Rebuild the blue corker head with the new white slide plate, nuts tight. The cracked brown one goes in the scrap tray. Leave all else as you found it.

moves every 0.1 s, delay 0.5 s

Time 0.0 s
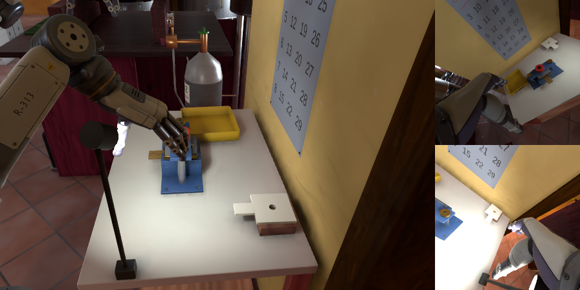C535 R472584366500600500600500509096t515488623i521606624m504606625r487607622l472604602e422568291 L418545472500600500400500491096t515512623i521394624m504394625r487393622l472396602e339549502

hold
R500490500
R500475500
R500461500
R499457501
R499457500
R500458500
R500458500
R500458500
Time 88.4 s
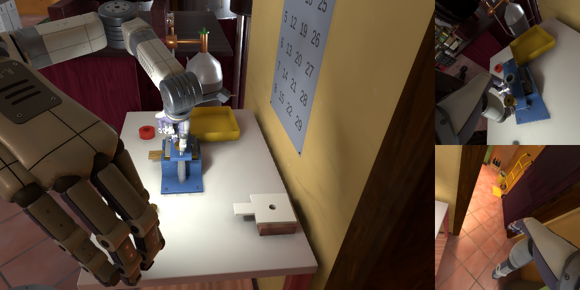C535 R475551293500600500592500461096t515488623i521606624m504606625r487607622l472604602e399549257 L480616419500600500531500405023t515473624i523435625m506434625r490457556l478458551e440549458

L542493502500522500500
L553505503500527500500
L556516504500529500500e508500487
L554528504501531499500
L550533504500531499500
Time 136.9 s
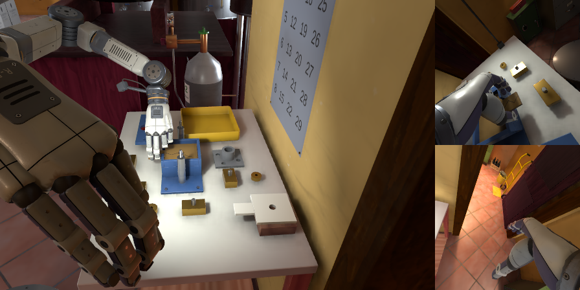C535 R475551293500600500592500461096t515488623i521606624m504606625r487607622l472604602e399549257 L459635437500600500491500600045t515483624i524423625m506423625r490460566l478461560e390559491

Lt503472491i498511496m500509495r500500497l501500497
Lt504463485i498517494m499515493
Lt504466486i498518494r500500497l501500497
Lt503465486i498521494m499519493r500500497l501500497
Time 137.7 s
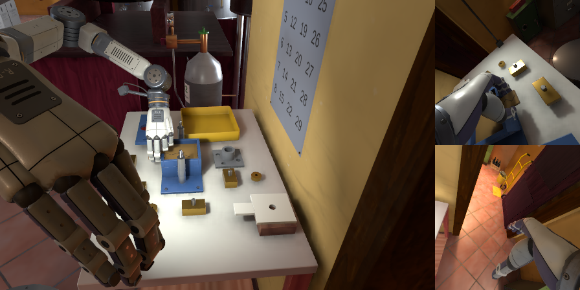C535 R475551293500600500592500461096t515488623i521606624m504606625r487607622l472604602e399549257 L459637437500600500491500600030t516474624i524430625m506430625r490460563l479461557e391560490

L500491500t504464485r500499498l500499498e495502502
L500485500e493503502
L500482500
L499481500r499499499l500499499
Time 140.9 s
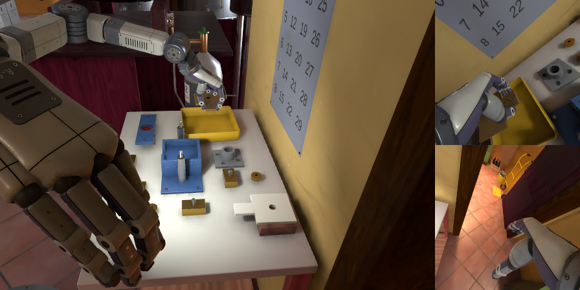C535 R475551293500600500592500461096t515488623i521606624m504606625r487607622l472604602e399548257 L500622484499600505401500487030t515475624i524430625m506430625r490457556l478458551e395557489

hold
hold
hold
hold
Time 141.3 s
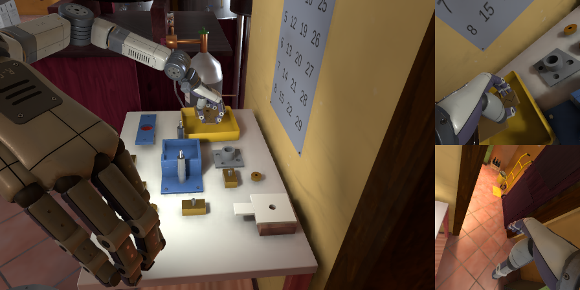C535 R475551293500600500592500461096t515488623i521606624m504606625r487607622l472604602e399548257 L500634484499600505401500487030t515475624i524430625m506430625r490457556l478458551e398557488

hold
L503505502502498502500
L505512503503497503500
L506518503502497503500
L503521502502498503500
L501520501
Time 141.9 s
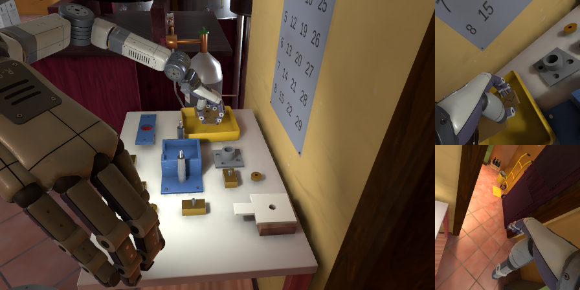C535 R475551293500600500592500461096t515488623i521606624m504606625r487607622l472604602e399548257 L500634484499600505401500487030t515475624i524430625m506430625r490457556l478458551e399558488

L500517500
L499513500
L499509500t503472491i497516496m500514495
L500505500t501490498i499505499m500505499
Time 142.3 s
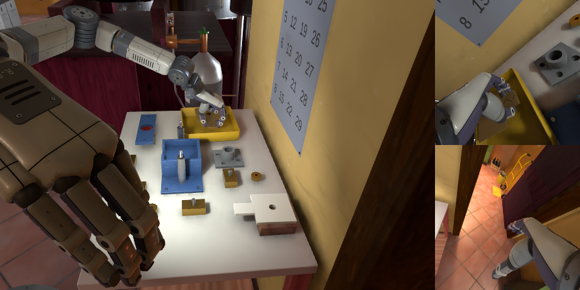C535 R475551293500600500592500461096t515488623i521606624m504606625r487607622l472604602e399548257 L501639485496600507401497484030t515475624i524430625m506430625r490457556l478458551e402559487

Lt500501500i500499500m500499500
Lt500503500i501497500m500497500
Lt500504499i501494500m500495499
Lt500508500i500490500m500491500r500500503l500501503
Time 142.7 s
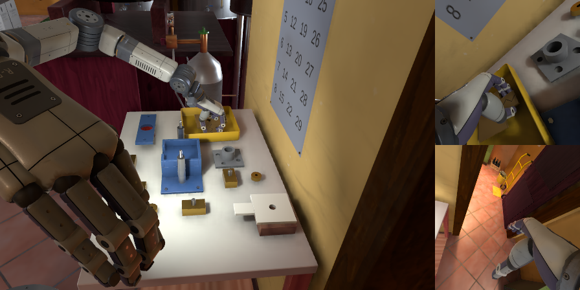C535 R475551293500600500592500461096t515488623i521606624m504606625r487607622l472604602e399548257 L501645485494600508401496483030t515475624i524430625m506430625r490457556l478458551e405561486

Lt500507500i500489500m500495500r500501504
Lt500504500i499490500m500498500r500502507l501502506
L500496500t501500500r500501504l500501503
L500487500t500499500r500499503
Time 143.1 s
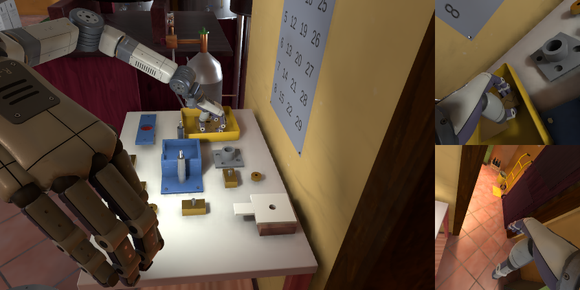C535 R474551293500600500592500461096t515488623i521606624m504606625r487607622l472604602e399548257 L501646485495600508401496484035t515479625i524429625m506428625r490457556l478458551e406561486

L501473497499503500500i500502500r500500502l500500502
L502461491499508500500i500505500e488497506
L503461478499514500500i500505500
L506468462499521499500r500500502l500500502
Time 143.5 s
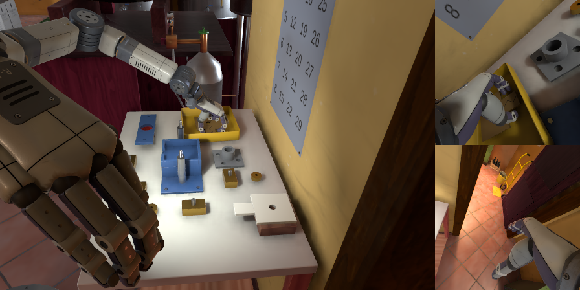C535 R475551293500600500592500461096t515488623i521606624m504606625r487607622l472604602e399548257 L501646485495600508401496484050t515485624i524419625m506422625r490459561l479460555e406561486

L508479450499525499500i500502500r500500502
L510485445498526500500r500501501
L510489443498526500500r500501501l501500501
L510493443498526500500
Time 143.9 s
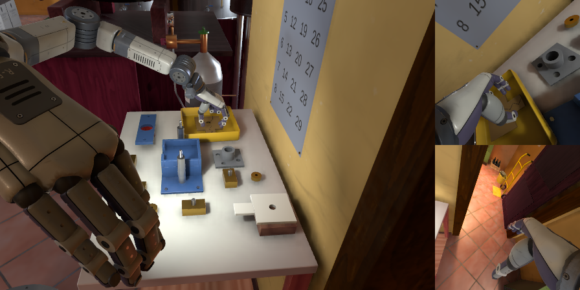C535 R475551293500600500592500461096t515488623i521606624m504606625r487607622l472604602e399549257 L502635483495600508401496490048t515484624i523420625m506422625r490459564l478460558e403559487

L510497442498527500500
L510502443498526500500
L510505443498526500500
L510507444499526500500
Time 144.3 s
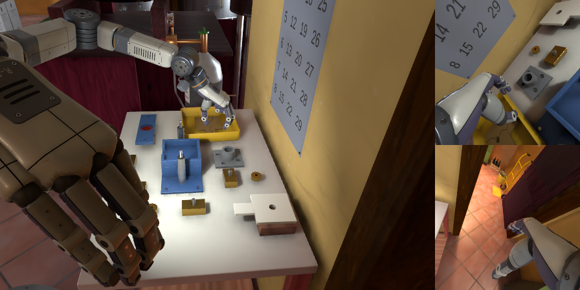C535 R475551293500600500592500461096t515488623i521606624m504606625r487607622l472604602e399549257 L505627465498600507402497521047t515484624i523423625m506422625r490459566l478460559e404560486

L510507443499526501500
L509506443498526501500e534509473
L510506442498526501500
L510506443499526500500
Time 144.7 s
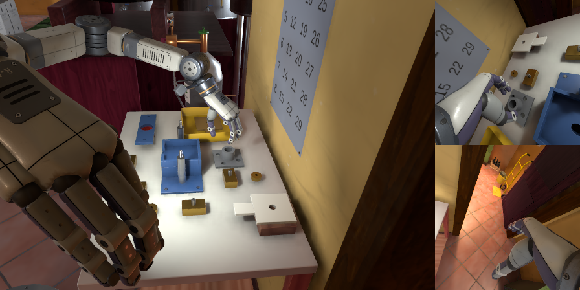C535 R475551293500600500592500461096t515488623i521606624m504606625r487607622l472604602e399549257 L510626442501600505416498554047t515484624i523423625m506422625r490460566l479461560e413563482

L510507443499526501500
L510507443499526501500
L509507445499525501500
L508509451499523501500
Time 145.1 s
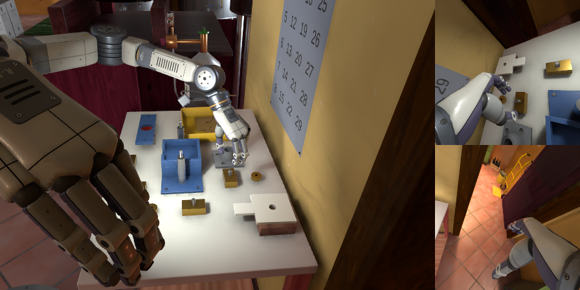C535 R475551293500600500592500461096t515488623i521606624m504606625r487607622l472604602e399549257 L514629421501600503439498579047t515484624i523423625m506422625r490460566l479461560e425568474

L506511463499518501500
L504512478499512500500
L502509490500507500500
L501505497
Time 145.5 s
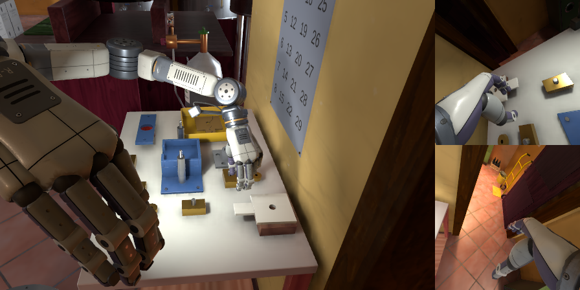C535 R475551293500600500592500461096t515488623i521606624m504606625r487607622l472604602e399549257 L518631399501600501470499595047t515484624i523423625m506422625r490460566l479461560e439572459

hold
hold
hold
hold
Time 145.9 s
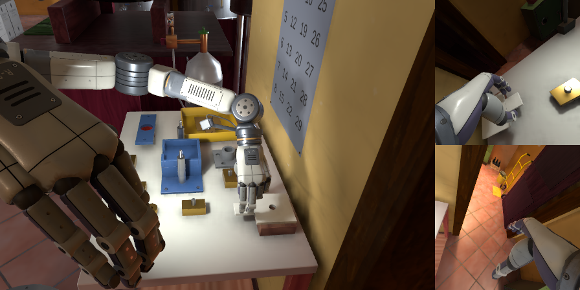C535 R475551293500600500592500461096t515488623i521606624m504606625r487607622l472604602e399549257 L521635386500600500492500600047t515484624i523423625m506422625r490460566l479461560e449577443

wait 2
L501506500
L501511500
L501514500
L500511500t500494500i500505500m500506500e500502498
L500507500t500488500i500511500m500512500e500500499
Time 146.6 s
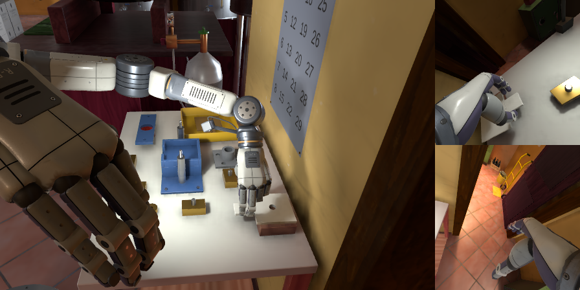C535 R475551293500600500592500461096t515488623i521606624m504606625r487607622l472604602e399549257 L521636385500600500493500600047t515484624i523423625m506422625r490460566l479461560e449577441

Lt500488500i500511500m500512500e500498500
Lt500489500i500510500m500510500
Lt501488497i500504499m500504498r500500498l500500499
Lt503473491i499509497m499510495r500500497l500500497
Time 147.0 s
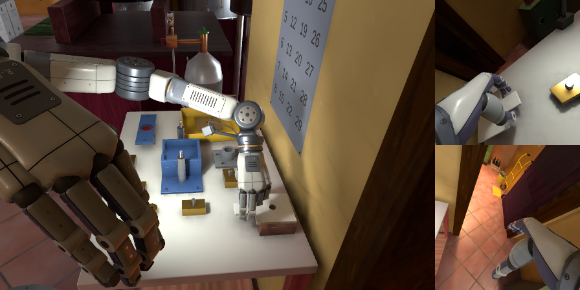C535 R475551293500600500592500461096t515488623i521606624m504606625r487607622l472604602e399549257 L521640385500600500493500600047t515484624i523423625m506422625r490460566l479461560e449579440

Lt505461484i498515494m499515492
Lt504464485m499517492r500500497
Lt504463485i498521494m499521492r500500497l501499498
Ll501499498
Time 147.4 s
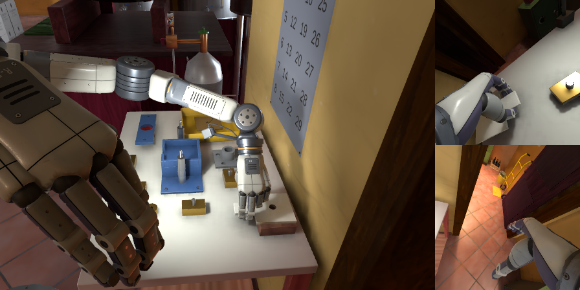C535 R475551293500600500592500461096t515488623i521606624m504606625r487607622l472604602e399549257 L521641385500600500493500600032t515479625i524432626m506431626r490460566l479461560e450579439

Lr500500497l501499498
Lm500520492r500500497l500500498
L500495500
L500485500r500499497l500500498
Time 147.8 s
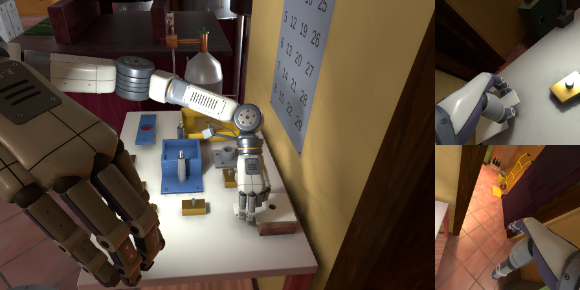C535 R475551293500600500592500461096t515488623i521606624m504606625r487607622l472604602e399549257 L521641385500600500493500600030t515475624i524430625m506430625r490460563l479460557e450579439

L497471502
L492458507500500499500
L484450514r499499499l500499498
L476449521500500498500
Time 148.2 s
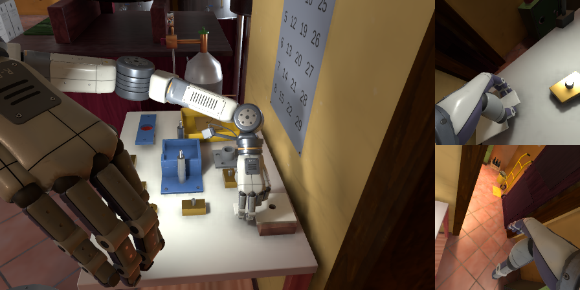C535 R475551293500600500592500461096t515488623i521606624m504606625r487607622l472604602e399549257 L521641385500600500493500600030t515476624i524431625m506431625r491460559l479460554e450579439

L468453528e474479547
L463460532500500499500r500498499e470481547
L459471537500499499500e464485548
L455482539e458490547
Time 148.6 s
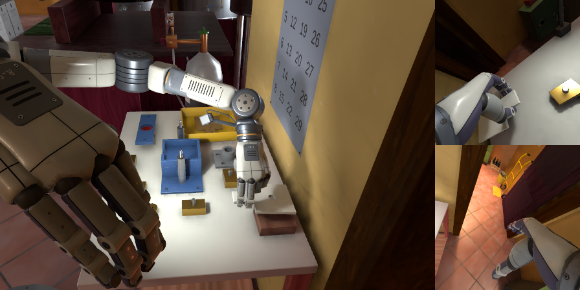C535 R475551293500600500592500461096t515488623i521606624m504606625r487607622l472604602e399549257 L520629387500600500493500600030t515475624i525431625m506431626r491459557l479459552e449575443

L453492541499500499500
L452497542499500499500
L452500543500500499500
L452500542
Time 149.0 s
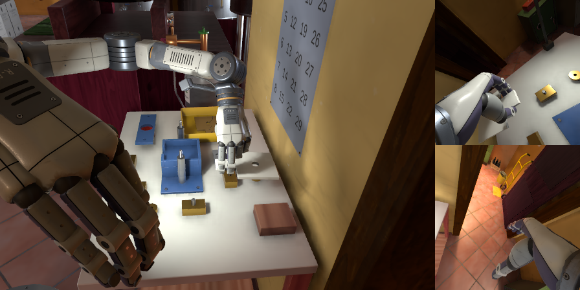C535 R475551293500600500592500461096t515488623i521606624m504606625r487607622l472604602e399549257 L507612397502600501493499600030t515475624i525431625m506431626r490458556l478458551e439567460

L452500541500500499500
L452500542e441487525
L454505540500500499500e441490520
L457514538500500499500e446492514
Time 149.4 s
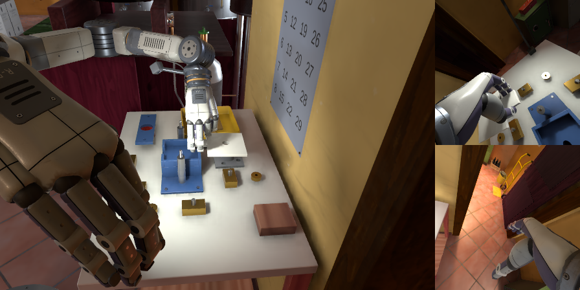C535 R475551293500600500592500461096t515488623i521606624m504606625r487607622l472604602e399549257 L489609413505600500492500600030t515475624i525431625m506431626r490457556l478458551e421564477

L468527528e459493509
L483540516
L495542504
L501533500
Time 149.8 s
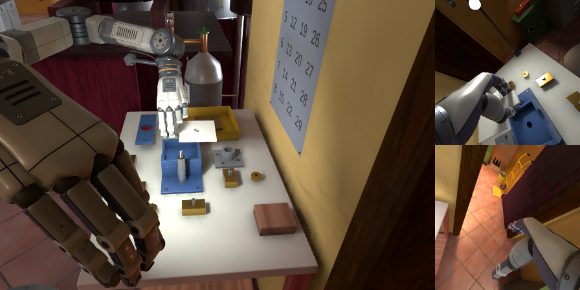C535 R475551293500600500592500461096t515488623i521606624m504606625r487607622l472604602e399549257 L470609428506600500492500600030t515475624i525431625m506431626r490457556l478458551e399558488

L501519500
L500508500
hold
hold
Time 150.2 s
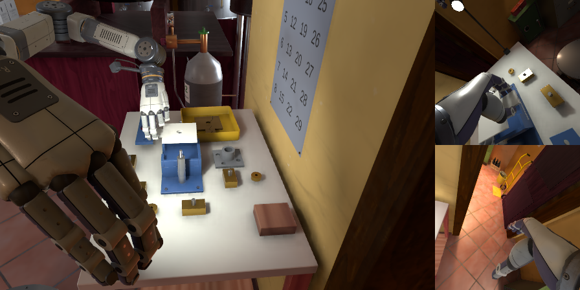C535 R474551293500600500592500461096t515488623i521606624m504606625r487607622l472604602e399549257 L459620437507600500492500600030t515475624i525431625m506431626r490457556l478458551e383556491

hold
hold
hold
hold
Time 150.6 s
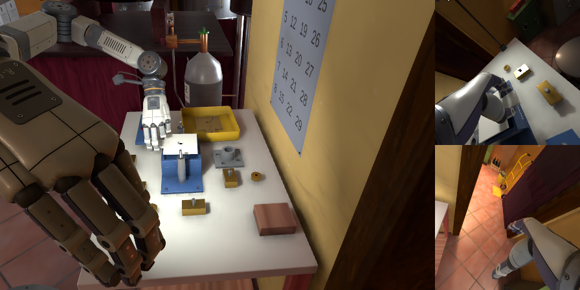C535 R475551293500600500592500461096t515488623i521606624m504606625r487607622l472604602e399549257 L459628437507600500492500600030t515475624i525431625m506431626r490457556l478458551e386556491

L500505500499499499500
L501510500499498500500
L501511500
L501508499
L500507500499500500500i496521493
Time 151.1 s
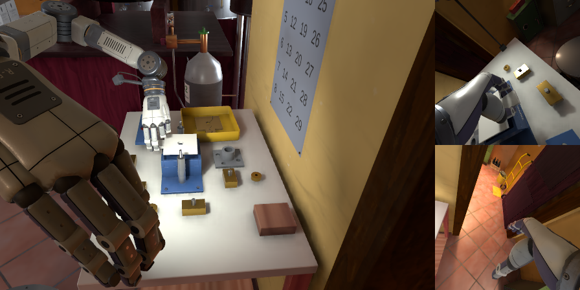C535 R475551293500600500592500461096t515488623i521606624m504606625r487607622l472604602e399549257 L459628437507600500492500600030t515475624i525431625m506431626r490457556l478458551e386556491

L499507500
L499508500
L500510500
L500511500
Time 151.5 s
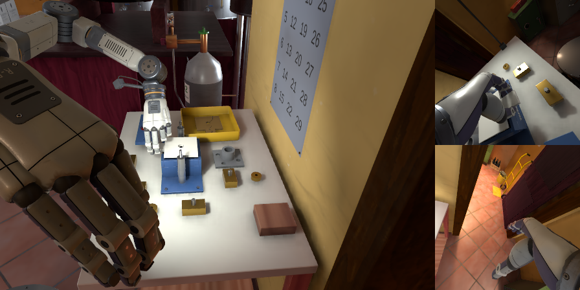C535 R475551293500600500592500461096t515488623i521606624m504606625r487607622l472604602e399549257 L459631437507600500491501600030t515475624i525431625m506431626r490457556l478458551e386556491

L500510500t503471490i499516495m500515494
Lt501490498i500505499m500505498
Lt500501500i500499500m500499500
Lt500503500i499497500m500497500
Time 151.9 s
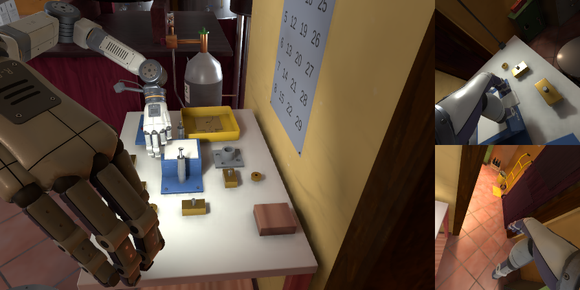C535 R475551293500600500592500461096t515488623i521606624m504606625r487607622l472604602e399549257 L459634437506600499491502600030t515475624i523431625m506431626r490457556l478458551e387557491

Lt500504500i499495500m500495500
Lt500509500i500490500m500491500r500502504l500500503
Lt500507500i501494500m500494500r500501503l500501503
Lt500504500i501498500m500498500r500502507l501502506
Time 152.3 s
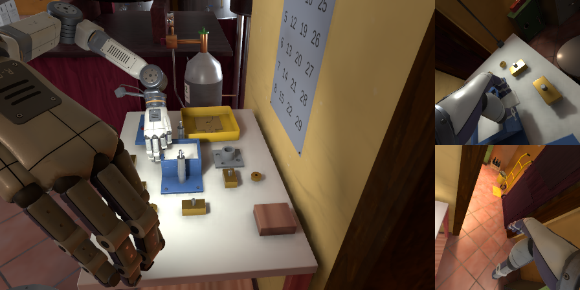C535 R475551293500600500592500461096t515488623i521606624m504606625r487607622l472604602e399549257 L459637437506600499491502600031t515476625i523430625m506430626r490457556l478458551e389557491

Lt500499500r500500504l500501503
Lt500499500r500500504
Lt500499500r500500502l500500502
L500495500r500500502
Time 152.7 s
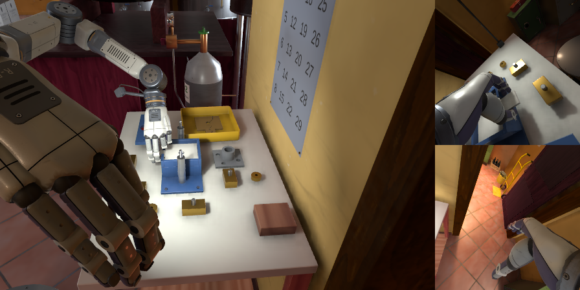C535 R475551293500600500592500461096t515488623i521606624m504606625r487607622l472604602e399549257 L459637437507600499491502600045t515483625i522422626m506423626r490458558l478459552e389557491

L500487500
L495477500502501500500t500511500i500489500m500488500r500501502l500500502
L487469500504501502500
L473474501506500503500
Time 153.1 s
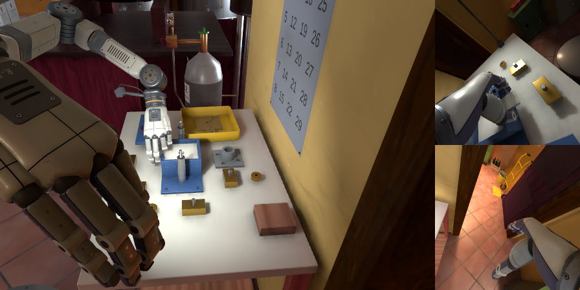C535 R475551293500600500592500461096t515488623i521606624m504606625r487607622l472604602e399549257 L459637437507600499491502600047t515484625i523422626m506423626r490459563l478460556e389557491

L459488502507499504500l501501501e468490503
L454506502507499504500
L461519501507500504500
L475524501505500503500
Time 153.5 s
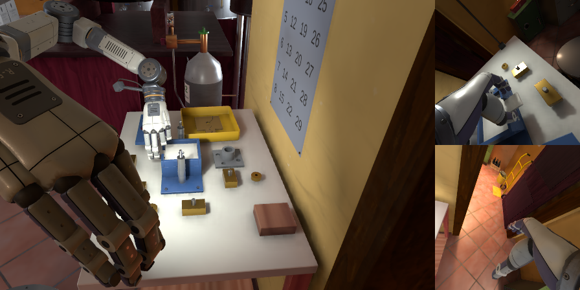C535 R475551293500600500592500461096t515488623i521606624m504606625r487607622l472604602e399549257 L458631437507600500491500600057t515489625i523417626m506417626r490459565l478460559e387556491

L489521500503500502500
L497514500
hold
L500502500
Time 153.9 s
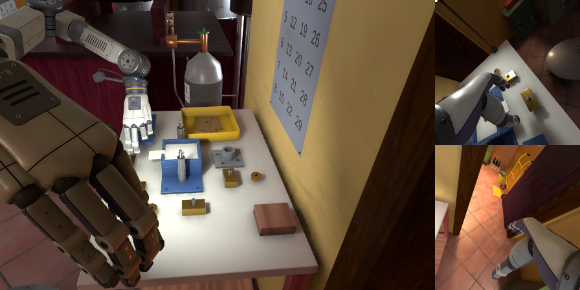C535 R474551293500600500592500461096t515488623i521606624m504606625r487607622l472604602e399549258 L443628438502600509490491599069t515495625i523412626m506411626r490460566l479461560e376552492

hold
hold
hold
hold
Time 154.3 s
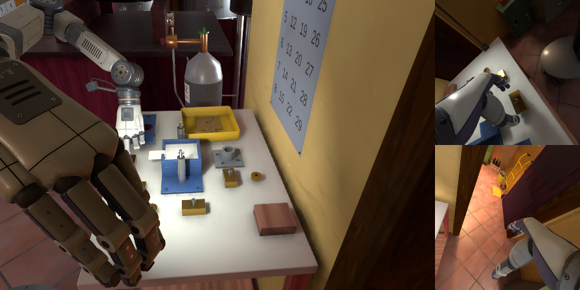C535 R475551293500600500592500461096t515488623i521606624m504606625r487607622l472604602e399549258 L439635438499599513491487599069t515495625i523412626m506411626r490460566l479461560e375551491

hold
L500507500
L500515501
L500520501
L500520501
L500518500
L500515500t500495500i500504500m500505500
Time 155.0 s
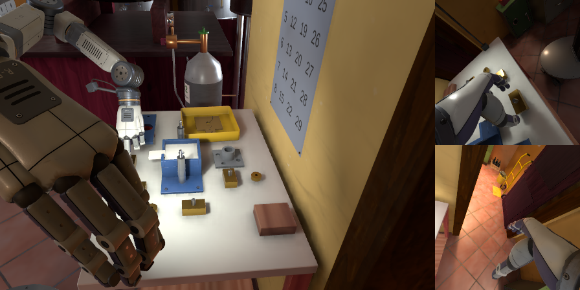C535 R475551293500600500592500461096t515488623i521606624m504606625r487607622l472604602e399549258 L439635438499599513491487599069t515495625i523412626m506411626r490460566l479461560e376551491

L500509500
Li500504500
Lt500496500i500499500m500501500
L500500500t500496500
